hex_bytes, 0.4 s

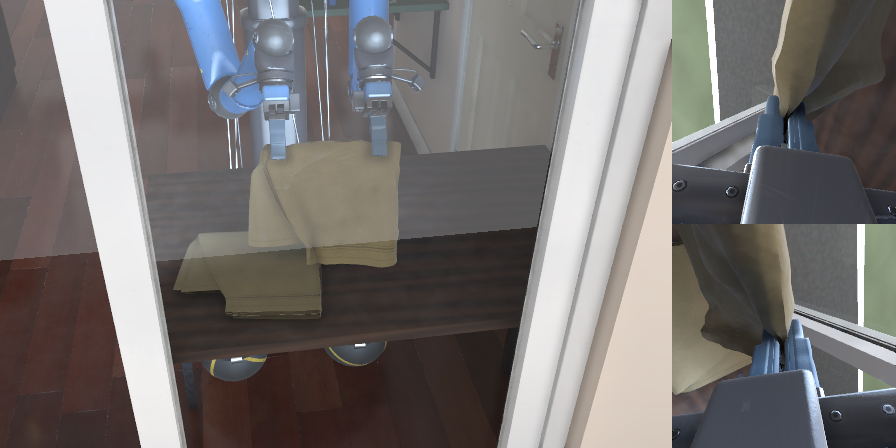R -108 743 1287, 5 79 -61, 6 -61 -79, 8. L 84 743 1302, 5 79 -61, -6 61 79, 8. Base. Camera 1037, 0 58 82, 100 0 0

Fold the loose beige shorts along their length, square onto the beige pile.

5F99178CD7DA7D9832F3F9FB6CF8E683581E82AF14800800800
